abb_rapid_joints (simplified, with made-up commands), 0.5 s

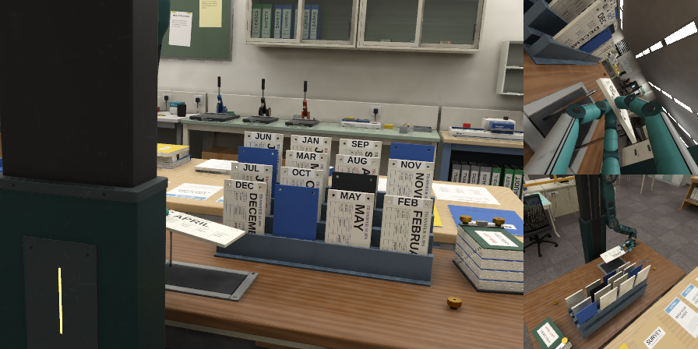R joints -73 1 62 -59 -104 -166, 252 31 127, 14 -99 -3, -87 -14 48, 1, tips 0 -6 152, 13 7 152, -6 3 151. Torso joints 784. Base. Camera -815 -429 461, 96 21 -19, 23 -97 4
MoveAbsJ [-72.5,1.5,61.6,-59.3,-103.9,-166.2], v10, fine, tool0;
g_MoveTo 1.3;
Set_thumb [0.0,-5.6,151.5];
Set_index [12.9,7.4,152.1];
Set_middle [-5.6,3.2,151.3];
Set_torso [783.5];
Set_base [0.0,0.0,0.0];

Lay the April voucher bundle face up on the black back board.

MoveAbsJ [-76.5,0.4,59.4,-60.5,-101.6,-164.7], v40, fine, tool0;
g_MoveTo 21.6;
Set_thumb [0.0,15.9,137.6];
Set_index [-15.3,-9.1,131.5];
Set_middle [20.3,-12.2,129.5];
Set_base [-0.1,0.0,0.0];
